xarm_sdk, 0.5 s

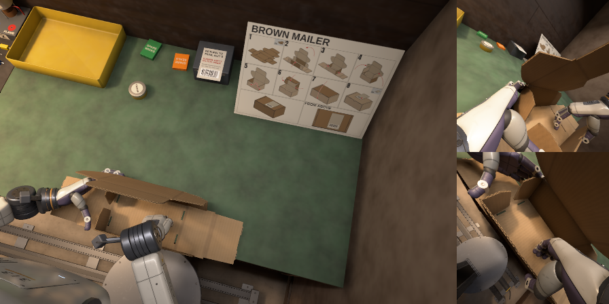R 219 -88 917, -42 -13 -90, 86 27 -44, 52, tips 15 29 120, 19 96 124, 5 95 125, -13 97 122, -28 97 106. L 292 69 937, -22 -94 -25, -98 22 3, 96, tips 16 36 106, 21 -130 106, 4 -130 108, -13 -131 104, -31 -125 83. Base. Camera 208 -292 1871, 32 7 -94, 25 -97 1
right.set_servo_cartesian([219.0, -87.5, 917.5, -153.9, 0.0, 107.6])
right.set_gripper_position(458)
right.move_thumb(15.2, 29.0, 120.5)
right.move_index(18.7, 96.4, 124.1)
right.move_middle(5.3, 95.2, 125.3)
right.move_ring(-12.6, 97.0, 121.6)
right.move_little(-28.1, 97.3, 106.0)
left.set_servo_cartesian([291.6, 69.1, 936.8, 173.2, -75.4, -95.9])
left.set_gripper_position(850)
left.move_thumb(15.5, 36.5, 105.8)
left.move_index(21.4, -130.5, 106.3)
left.move_middle(4.2, -130.2, 108.2)
left.move_ring(-12.7, -130.6, 104.3)
left.move_little(-31.0, -125.0, 83.4)
base.move(0.0, 0.0, 0.0)

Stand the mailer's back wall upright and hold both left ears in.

right.set_servo_cartesian([216.7, -89.3, 910.4, -152.2, -0.1, 107.7])
right.set_gripper_position(507)
right.move_thumb(15.0, 29.5, 120.2)
right.move_index(18.2, 104.1, 122.5)
right.move_middle(6.5, 99.4, 126.1)
right.move_ring(-12.5, 96.7, 121.7)
right.move_little(-28.1, 97.4, 106.2)
left.set_servo_cartesian([274.4, 62.2, 940.1, 183.5, -85.0, -96.2])
left.move_thumb(15.5, 36.6, 106.6)
left.move_index(20.7, -128.9, 107.6)
left.move_middle(4.1, -130.4, 108.1)
left.move_ring(-12.6, -130.6, 104.6)
left.move_little(-31.0, -125.2, 83.3)
base.move(0.0, 0.1, 0.0)
